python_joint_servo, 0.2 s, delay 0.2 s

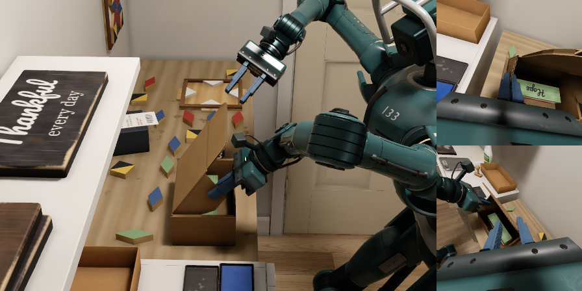R joints 124 59 -101 128 -94 41 5, 445 -83 292, 59 62 -52, 81 -40 44, 32. L joints 126 28 -127 127 -129 66 115, 492 107 144, 77 1 -64, 4 -100 2, 2. Torso joints 319. Base. Camera 454 1275 978, 2 -85 -52, -100 -3 0
right.servo_j([2.171, 1.025, -1.760, 2.242, -1.647, 0.715, 0.081])
right.gripper.move(0.032)
left.servo_j([2.204, 0.485, -2.218, 2.217, -2.251, 1.159, 2.000])
left.gripper.move(0.002)
torso.move(0.319)
base.move(0.000, 0.000, 0.000)

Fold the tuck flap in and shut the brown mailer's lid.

right.servo_j([2.045, 0.937, -1.715, 2.089, -1.394, 0.648, -0.470])
left.servo_j([2.202, 0.490, -2.219, 2.214, -2.244, 1.150, 1.995])
left.gripper.move(0.000)
